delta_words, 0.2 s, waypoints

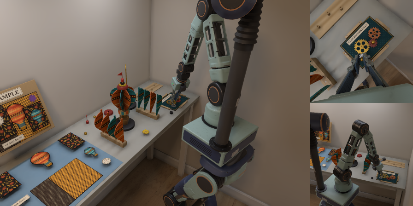R 146 729 1259, -14 92 36, 91 -2 41, 14. Base. Camera 794, 2 52 85, 100 -3 0

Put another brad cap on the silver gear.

R right 1 down 10 away 4 tipaway 2 cw 1 tipleft 2 close 14 B500500500
